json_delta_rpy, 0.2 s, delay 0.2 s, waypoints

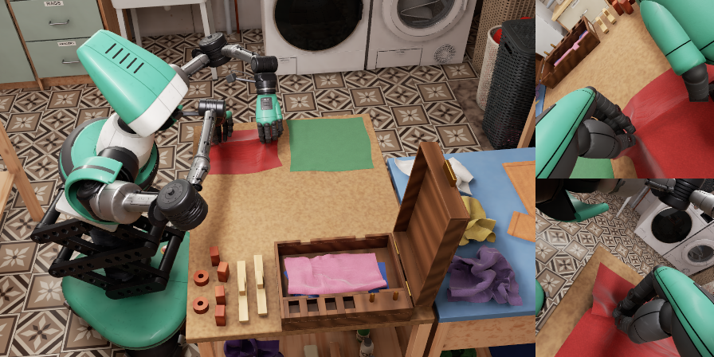R 349 119 53, 1 0 -100, -21 98 0, 0, tips 14 39 124, 21 45 124, 5 48 126, -13 47 122, -28 49 109. L 497 141 54, 2 0 -100, -21 98 -1, 0, tips 15 -41 125, 21 -54 126, 4 -51 127, -13 -47 122, -28 -49 109. Base. Camera 778 -1155 1171, -15 70 -70, 98 17 -4

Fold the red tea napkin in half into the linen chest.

{"right": {"position": {"x": 0.6, "y": -1.0, "z": 26.3}, "rotation": {"roll": 0.3, "pitch": 0.0, "yaw": 0.0}, "thumb": {"thumb_x": 3.0, "thumb_y": 16.0, "thumb_z": -6.3}, "index": {"index_x": -1.5, "index_y": -7.6, "index_z": -3.2}, "middle": {"middle_x": -0.4, "middle_y": -5.6, "middle_z": -2.8}, "ring": {"ring_x": 0.0, "ring_y": 0.8, "ring_z": -0.1}}, "left": {"position": {"x": 0.8, "y": -0.5, "z": 25.2}, "thumb": {"thumb_x": 1.7, "thumb_y": -19.1, "thumb_z": -7.6}, "index": {"index_x": -1.0, "index_y": 10.4, "index_z": -4.7}, "middle": {"middle_x": 0.5, "middle_y": 7.7, "middle_z": -3.7}, "ring": {"ring_x": 0.0, "ring_y": 0.1, "ring_z": 0.0}}, "base": {"forward": -0.1, "left": 0.4, "turn_left": 0.0}}
